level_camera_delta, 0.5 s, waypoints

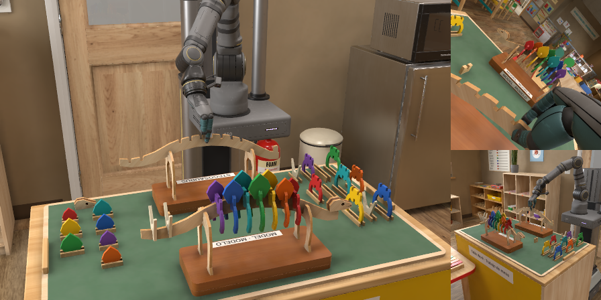R -50 466 1184, 2 100 -4, 28 -4 -96, 0, tips 13 31 104, 14 46 105, 5 38 53. Base. Camera 653, 0 39 92, 100 0 0

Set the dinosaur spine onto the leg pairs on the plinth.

R500512500t501507498i501494498m500499501 B500500500
